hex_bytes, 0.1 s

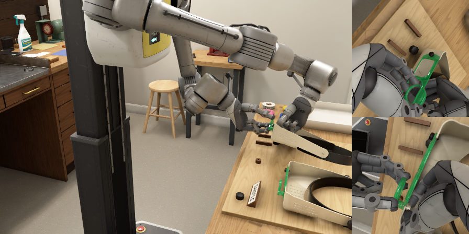R 320 494 1002, -72 35 -60, 11 91 40, 0, tips 18 40 121, 19 64 124, 7 48 70, -11 45 62. L 307 481 1047, 92 7 -39, -7 -94 -34, 29, tips 15 -27 134, 27 -72 135, 8 -71 135, -11 -47 60. Base. Camera 1466, 0 40 91, 100 0 0

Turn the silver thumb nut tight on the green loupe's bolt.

800800800800800800FFF8007F38007FF8108018008008008008008008048438007E3809A06DEA800800800800800800800800800800800800800800800
